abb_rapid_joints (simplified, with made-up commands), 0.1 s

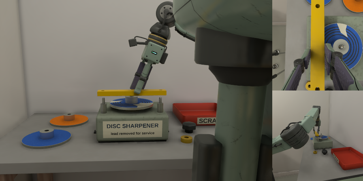R joints 34 109 -60 96 -59 95 -18, 645 226 177, -1 38 -93, 100 4 0, 31. Torso joints 605. Camera -129 240 304, 98 -1 -18, -1 -100 0
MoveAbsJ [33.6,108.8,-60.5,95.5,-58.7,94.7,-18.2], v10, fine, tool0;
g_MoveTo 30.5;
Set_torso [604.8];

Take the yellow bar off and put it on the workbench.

MoveAbsJ [36.5,108.3,-58.6,102.8,-57.4,92.9,-13.8], v300, fine, tool0;
g_MoveTo 20.8;
